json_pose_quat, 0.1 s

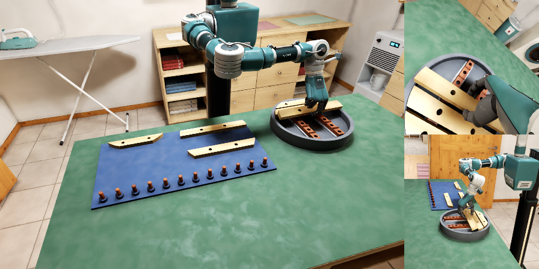R 449 219 86, -29 0 -96, 96 0 -29, 31, tips 15 23 125, 24 68 126, 6 69 125, -10 42 56, -22 41 51. Base. Camera 1127 -379 586, -78 17 -61, 24 97 -4
{"arm": {"position": [0.449, 0.219, 0.086], "rotation": [0.105, -0.700, -0.699, 0.102], "gripper": 0.031, "thumb": [0.015, 0.023, 0.125], "index": [0.024, 0.068, 0.126], "middle": [0.006, 0.069, 0.125], "ring": [-0.010, 0.042, 0.056], "little": [-0.022, 0.041, 0.051]}, "base": [0.000, 0.000, 0.000]}

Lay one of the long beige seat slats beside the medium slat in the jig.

{"arm": {"position": [0.449, 0.218, 0.085], "rotation": [0.107, -0.701, -0.697, 0.104], "gripper": 0.016, "thumb": [0.017, 0.041, 0.121], "index": [0.023, 0.059, 0.123], "middle": [0.006, 0.061, 0.123], "ring": [-0.011, 0.042, 0.057], "little": [-0.021, 0.041, 0.051]}}
